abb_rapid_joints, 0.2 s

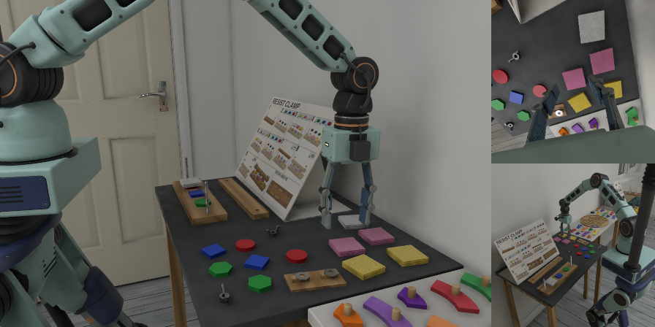R joints 14 55 20 78 -21 51 -85, 621 -22 74, -1 0 -100, 100 10 -1, 70. Torso joints 380. Base. Camera 355 -714 386, 9 96 -26, 99 -10 -3
MoveAbsJ [14.1,55.3,19.6,77.9,-20.7,51.1,-84.7], vmax, fine, tool0;
g_MoveTo 70.3;
Set_torso [380.0];
Set_base [0.0,0.0,0.0];

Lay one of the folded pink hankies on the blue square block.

MoveAbsJ [13.9,56.4,19.1,78.0,-21.2,49.4,-84.4], vmax, fine, tool0;
